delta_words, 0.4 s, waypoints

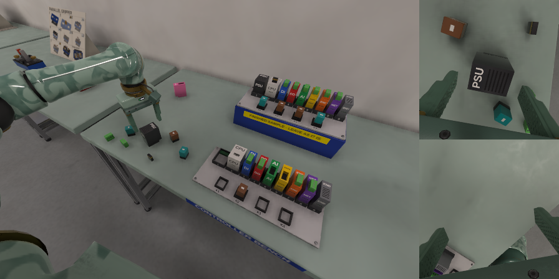R 573 232 88, 0 100 0, 40 0 -92, 110. L -217 389 450, 0 100 0, -75 0 -66, 78. Base. Head 22 47. Camera 482, 0 73 69, 100 0 0

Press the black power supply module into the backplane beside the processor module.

R right 0 L down 40 near 1 B500500500
